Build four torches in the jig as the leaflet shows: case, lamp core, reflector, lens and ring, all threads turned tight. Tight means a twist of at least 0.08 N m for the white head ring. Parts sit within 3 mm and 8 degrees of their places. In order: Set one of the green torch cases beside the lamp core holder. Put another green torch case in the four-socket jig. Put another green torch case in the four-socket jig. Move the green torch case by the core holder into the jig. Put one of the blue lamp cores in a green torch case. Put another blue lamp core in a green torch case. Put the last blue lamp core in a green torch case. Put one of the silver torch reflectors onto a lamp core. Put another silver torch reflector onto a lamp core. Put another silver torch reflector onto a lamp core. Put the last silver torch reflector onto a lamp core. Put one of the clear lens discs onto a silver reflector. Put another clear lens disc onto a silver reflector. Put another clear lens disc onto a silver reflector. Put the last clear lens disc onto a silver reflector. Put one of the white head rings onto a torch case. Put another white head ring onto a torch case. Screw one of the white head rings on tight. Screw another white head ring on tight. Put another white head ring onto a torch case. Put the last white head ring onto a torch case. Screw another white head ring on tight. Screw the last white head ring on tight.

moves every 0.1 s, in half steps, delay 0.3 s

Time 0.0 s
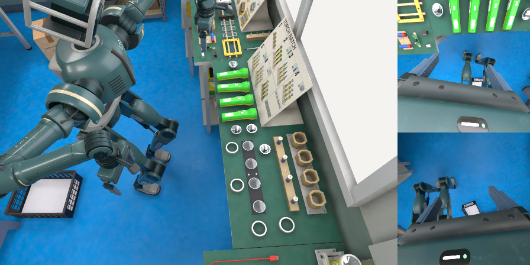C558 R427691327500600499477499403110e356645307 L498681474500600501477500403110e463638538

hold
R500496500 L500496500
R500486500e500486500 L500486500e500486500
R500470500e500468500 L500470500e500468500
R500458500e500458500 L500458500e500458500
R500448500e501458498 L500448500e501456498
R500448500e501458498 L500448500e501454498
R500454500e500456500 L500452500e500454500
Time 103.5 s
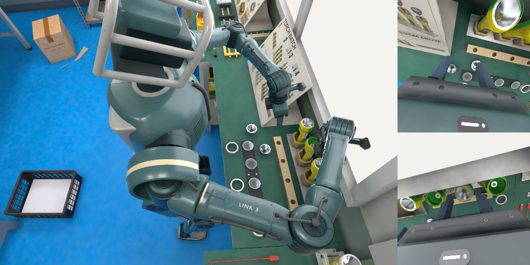C558 R595701339517599502505501400051e547639275 L561716395517598501505501400060e519667463

L457556516
L474532509
L488514504
hold
hold
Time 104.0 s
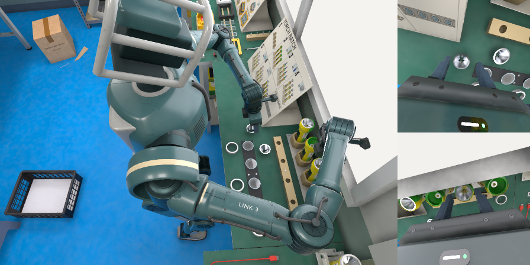C558 R595701339517599501505501400051e547639275 L545736400517599501505500400060e508673469

hold
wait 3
L500508500
L500518500e501500498
L500526500
L500528500
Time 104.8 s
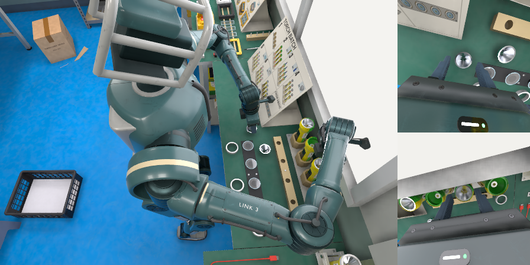C558 R595701339517599501505501400051e547639275 L545738401517599501505500400060e508673469

R500500500 L498524499
L500514500
L500506500
hold
hold
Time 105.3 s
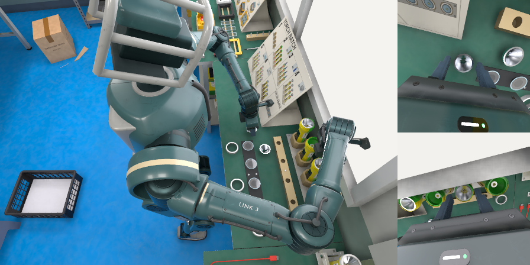C558 R595701339517599501505501400051e547639275 L545744401517599501505500400060e507675468

L500500500498500499482
hold
hold
hold
hold
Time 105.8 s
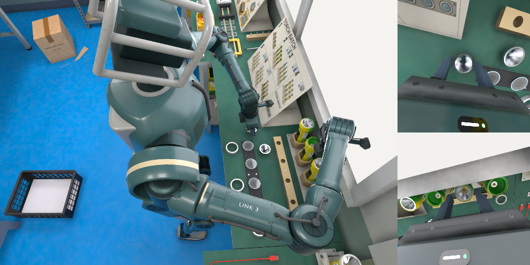C558 R595701339517599501505501400051e547639275 L544744400517598500505500400045e507675468

L500500500502500501497
hold
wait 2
L500488500
R498500499500500500509 L504472498
R485500497 L514452490
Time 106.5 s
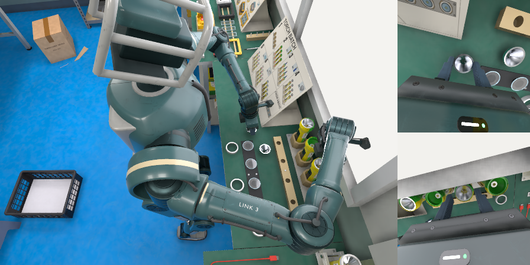C558 R595701339517599501505501400051e547639275 L544744400517599501505500400045e507675468

R469502495 L528438478
R448508490 L546428462
R429518489 L560424452
R412532487 L567422447500500500500e567476449
R400548489 L569422443e568470445
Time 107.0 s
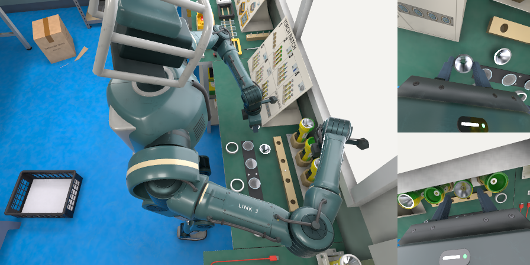C558 R590701338517598501505501400060e545639271 L549733397517599501505500400045e513672465

R398562489 L571422444
R403574493499500502500 L571422444
R411578501 L571422444498500499500
R423576512 L569424443
R444566531 L569434443
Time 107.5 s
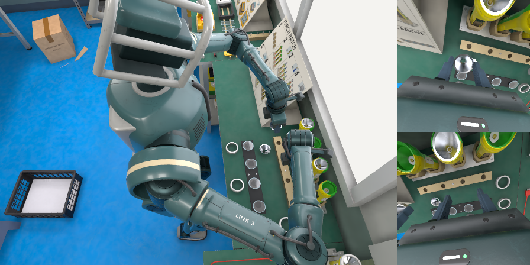C558 R563716336517598501505500400060e541646263 L569709381517599501505500400045e531665449

R465552554 L568450445
R492538577 L563486452
R512526594 L554516457
R522518601 L538526470
R522514598 L523522484
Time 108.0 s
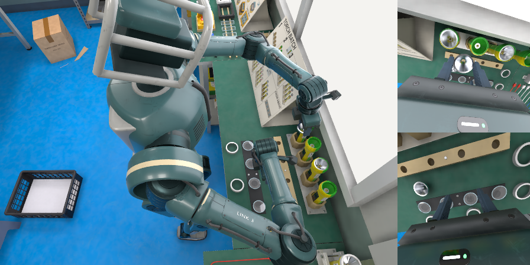C558 R550731344517599501505500400060e543658275 L586695367517598501505500400045e541656430

R519510584 L511514495
R516508565
R507506542
R503502524
R502500511
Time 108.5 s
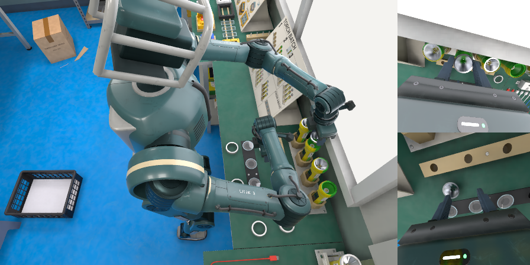C558 R556736369517599500505499400060e546662298 L593699362518598501505500400045e542656423

R500500503
hold
hold
hold
hold
hold
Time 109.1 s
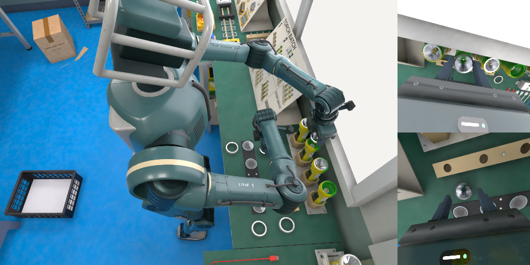C558 R556736373517599501505500400060e546663301 L593699362518598501505500400045e542656423

R502508501
R503518502501500498500
R503528502
R502530501
R500524500
R500514500
R500506500
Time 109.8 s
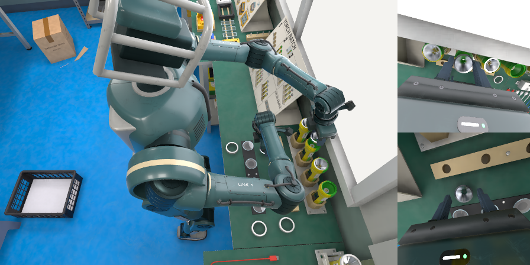C558 R557741374518598501505500400060e545665302 L593699362518598501505500400045e542656423

hold
hold
R500500500500500500482
hold
hold
hold
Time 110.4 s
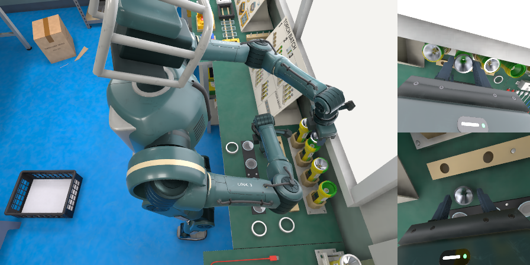C558 R557743374518598501505500400060e545666302 L593699362518598501505500400045e542656423

hold
hold
R501490498500500500496
R502478494
R500464478
R500454458
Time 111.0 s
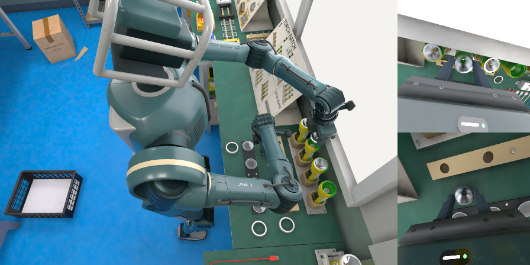C558 R557742373518598501505500400045e545666302 L593699362518598501505500400045e542656423

R502448428
R502446403
R502448389
R501450384
R504450383
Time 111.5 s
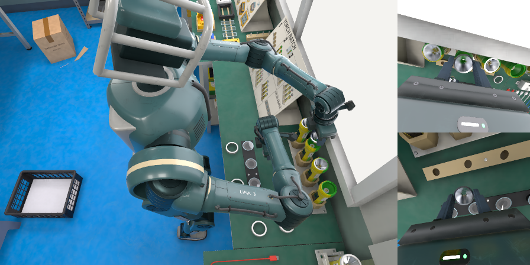C558 R557730359518598502505501400045e546658286 L593699362518598501505500400045e542656423

R510448388
R528444405
R547438426
R570430449 L500500500
R588426464
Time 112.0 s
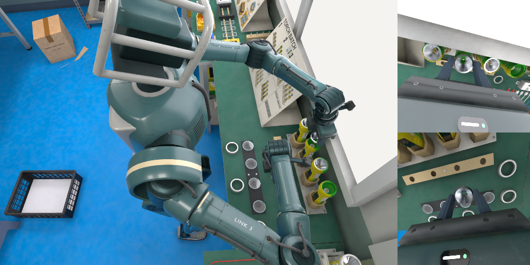C558 R561714327518598502505501400045e537646257 L593699362518598501505500400045e542656423

R600434475
R604450480
R594476485
R578496489
R555506495
